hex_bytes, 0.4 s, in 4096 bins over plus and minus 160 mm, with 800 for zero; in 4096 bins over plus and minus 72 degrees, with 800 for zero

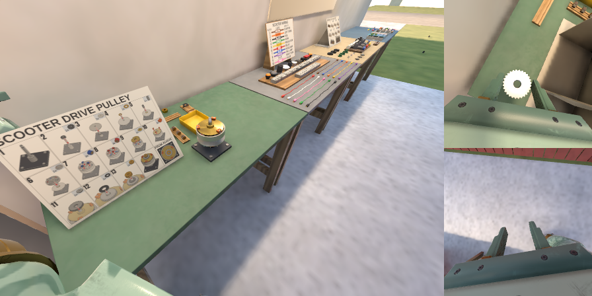R 532 339 35, 40 91 -14, -36 2 -93, 46. L -607 373 417, 25 87 43, 86 1 -50, 57. Base. Camera 521, 0 70 72, 100 0 0

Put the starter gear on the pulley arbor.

800800800800800800947CA699952B735801960924800800800
